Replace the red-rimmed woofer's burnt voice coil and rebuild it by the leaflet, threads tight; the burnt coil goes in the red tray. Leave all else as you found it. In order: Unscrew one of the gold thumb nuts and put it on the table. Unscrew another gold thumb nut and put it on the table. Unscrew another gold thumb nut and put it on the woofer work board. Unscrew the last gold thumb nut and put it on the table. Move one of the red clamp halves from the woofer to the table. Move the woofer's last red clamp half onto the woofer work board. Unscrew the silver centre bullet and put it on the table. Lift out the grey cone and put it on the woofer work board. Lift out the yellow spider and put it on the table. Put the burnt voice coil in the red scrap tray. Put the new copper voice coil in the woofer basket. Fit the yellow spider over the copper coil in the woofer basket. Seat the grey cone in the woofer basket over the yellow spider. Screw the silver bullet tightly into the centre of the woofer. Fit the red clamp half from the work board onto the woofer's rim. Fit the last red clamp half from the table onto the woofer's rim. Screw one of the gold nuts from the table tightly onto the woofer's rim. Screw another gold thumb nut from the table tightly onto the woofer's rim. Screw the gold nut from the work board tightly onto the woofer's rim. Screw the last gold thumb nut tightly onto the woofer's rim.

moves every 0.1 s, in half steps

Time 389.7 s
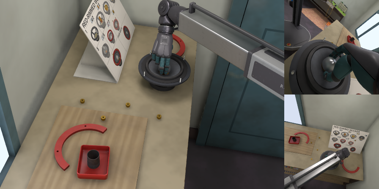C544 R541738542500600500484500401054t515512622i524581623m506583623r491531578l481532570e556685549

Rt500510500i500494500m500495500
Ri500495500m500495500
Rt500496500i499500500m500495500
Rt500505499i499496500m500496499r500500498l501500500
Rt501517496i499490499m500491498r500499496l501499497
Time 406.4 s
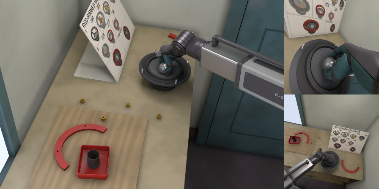C544 R542739542500600500474500597042t516517622i524574623m506575623r492529564l483531557e569685498

R497500501500502500500t507529491
Rt507528492i498485497m499486496
Rt505520495i498490498m499490497r500500499
Rt502506499i499497499m500497499r500500499
Rt501500500i500501500m501500500r499500500l500500499
Rt501499500m500501500r499500500l499500500
Ri500501500m500501500r500500499l500500501
Rt501499500i500501500m500501500r501500500l501500501
Rt501497500i500503500m500503500l501500500
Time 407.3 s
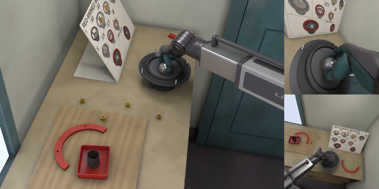C544 R541739542500600500475500597047t516514622i524576623m506577623r492529564l482531557e569685498

Rt500494500i500508500m500506500r500500503l501500504
Rt499496500i500507500r499501506l500500505
Rt499499500l500501510
Rt499502500r500499506l500501506
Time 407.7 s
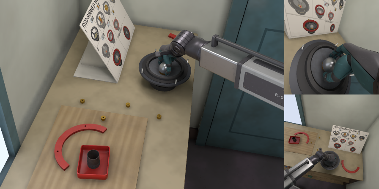C544 R541739542500600500475500597058t516510622i524583623m506582623r492530569l482531562e569685498

Rr499501507
Rr499502506l501500505
Rr499502505l500500505
Rl500501502
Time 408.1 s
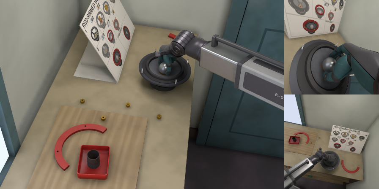C544 R541739542500600500475500597056t515512622i524583623m506583623r491531578l482531568e569685498

R500496500l500501502
R500476500l500501502
R496454498t500502500i500497500m500498500
R479438492500496500500t500506500i500494500m500494500
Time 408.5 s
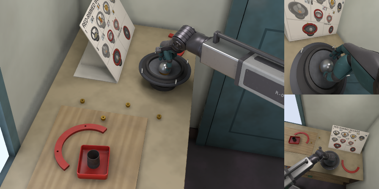C544 R541733542500600500475500597055t515512622i524583623m506583623r491531579l482532570e569680497

R458440482500492500500t500509500i500490500m500491500
R430462466498486499500t500510500i500495500m500495500
R408488456500482500500i500495500m500495500
R401500448500480500500t500495500i500499500m500499500
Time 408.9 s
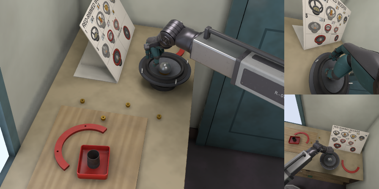C544 R527725535500600500466500594038t515522622i524575623m506575623r491531579l482532570e559673493

R401500443500480500500t501502499i499495500m500495499r500500497l501500499
R404500441500480500500t500499500i500499500m500498500r500500499l500501501
R404502436499480502500t500505500i500498500m500498500
R408502433499480502500t500509498i500495499m500496499r500500499l500500501
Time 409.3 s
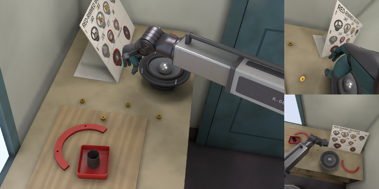C544 R506725522501600500452500588035t515522622i524572623m506572623r491531578l482532570e543673484

R410500430499480502500t502521494i499488498m500490497r501499496l501499497
R409500425499480502500t500501500i500499500m500499500r500500499l500500501
R411500422497480501500t499494502i500504501m500503501
R413500418497480501500m500506502r500500502
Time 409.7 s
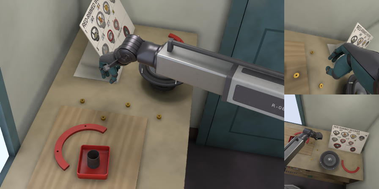C544 R484725503501600500438501578027t515527621i524569623m506569622r491531578l482532570e528673473

R415500414499480502500
R419500414499480502500
R419500410500480500500
R422498404500480500500
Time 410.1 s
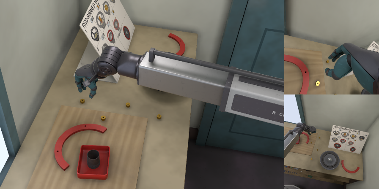C544 R466725483501600501427500568032t515524622i524571623m506571623r491531579l481532571e514673460

R426502404499482502500
R433514408499482502500
R445528420497484501500
R465548448497490501500
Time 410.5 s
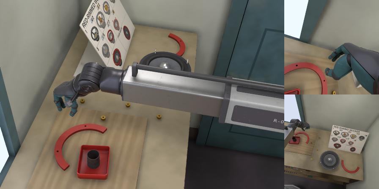C544 R452729464501600500419501559032t515524622i524571623m506571623r491531579l481532571e502676445

R484566474499494502500
R494572490
R500572500
R501564503
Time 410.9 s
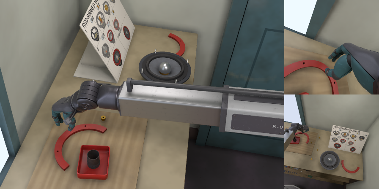C544 R451743462500600500418500557032t515524622i524571623m506571623r491531579l481532571e500689443

R501550503
R501528503
hold
hold
hold
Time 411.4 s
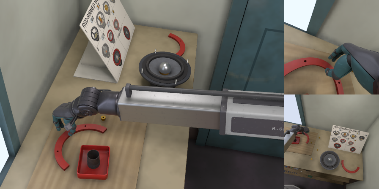C544 R451750462500600500418500557032t515524622i524571623m506571623r491531579l481532571e500695443

hold
hold
R502498501
hold
R501500503
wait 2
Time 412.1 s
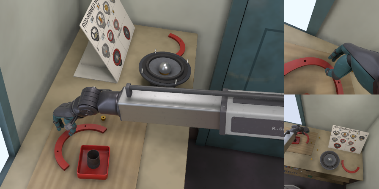C544 R451750462500600500418500557032t515524622i524571623m506571623r491531579l481532571e500695443

R500512500
R500524500
R499528502
R501526503
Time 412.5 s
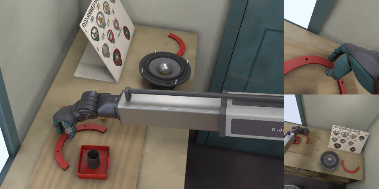C544 R451754462500600500418500557032t515524622i524571623m506571623r491531579l481532571e500699443

R501516503
hold
Rt500503500i500497500m500498500
Rt500506500i500493500m500495500
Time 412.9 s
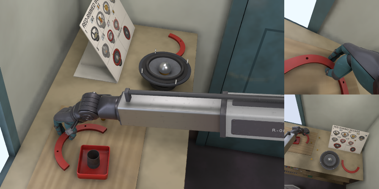C544 R451756462500600500418500557030t515524622i524570623m506570623r491531579l481532571e500700443

Rt500510500m500492500
Rt500506500i500493499m500495500
Rt500506500i500494499m500495500
Rt501502499i500498500m500499500
Rt501510496i499496499m500496498r500500497l501500499
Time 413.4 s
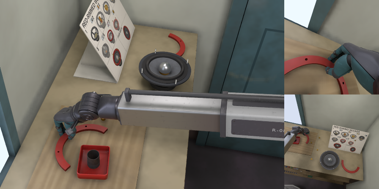C544 R451755462500600500418500557020t515528623i524563623m506564623r491531579l481532571e500700443

Rt502518493i499492498m500493496r500499496l502499496
Rt503523492i498489498m500491496r500499496
Rr500499496l502499496
R499502502r500499496l502499496
